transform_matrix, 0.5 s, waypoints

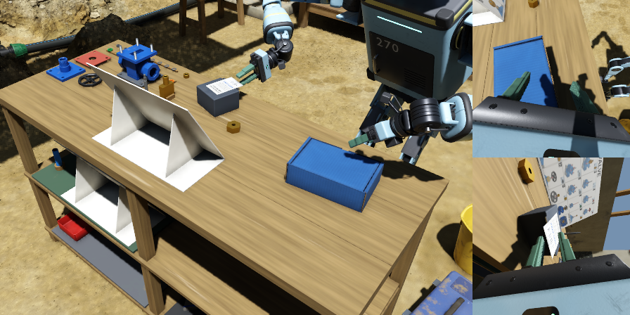R 554 -356 86, 96 -9 -26, 26 -2 96, 27. L 578 194 127, 11 -68 -72, -97 10 -24, 80. Base. Camera 1562 735 924, -52 -58 -63, -74 67 1
right matrix: 0.091 0.264 0.960 0.554 0.996 -0.020 -0.089 -0.356 -0.005 0.964 -0.265 0.086; gripper: 0.027
left matrix: -0.232 -0.966 0.110 0.578 -0.726 0.097 -0.681 0.194 0.647 -0.238 -0.724 0.127; gripper: 0.080
base: 0.000 0.000 0.000

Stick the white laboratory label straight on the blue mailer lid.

right matrix: 0.092 0.265 0.960 0.576 0.996 -0.020 -0.090 -0.359 -0.004 0.964 -0.266 0.080
left matrix: -0.232 -0.966 0.109 0.578 -0.726 0.097 -0.681 0.194 0.648 -0.238 -0.724 0.126
